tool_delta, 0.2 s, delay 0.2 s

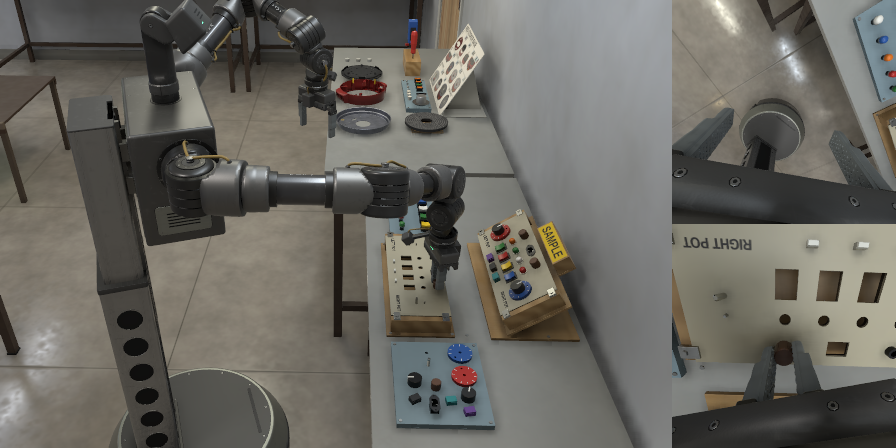R 259 1000 1281, 0 100 0, -24 0 97, 20. L -53 800 1764, 0 100 0, 71 0 -70, 110. Camera 1069, 0 54 84, 100 0 0

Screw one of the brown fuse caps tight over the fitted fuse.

R499499500500500499515 L500500500
